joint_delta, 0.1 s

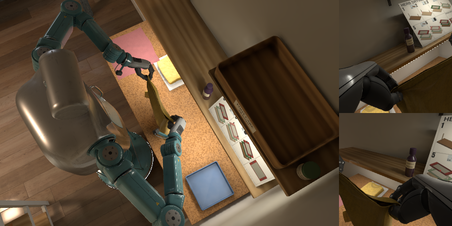R joints 75 87 -103 140 39 -26 87, 325 -199 418, -3 60 -80, 100 5 -1, 0, tips 15 46 121, 25 53 125, 4 55 124. L joints 68 48 -89 134 32 -57 88, 360 45 418, -5 -41 -91, -95 30 -9, 0, tips 16 -45 122, 19 -59 125, 4 -54 123. Torso joints 577. Base. Camera 108 -497 1698, 17 25 -95, 81 -59 -1

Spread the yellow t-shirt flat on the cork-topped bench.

R473489498510389469589501t503519491i494484492m500493496 L483481495500463454524500t503481491i500520492m500504498
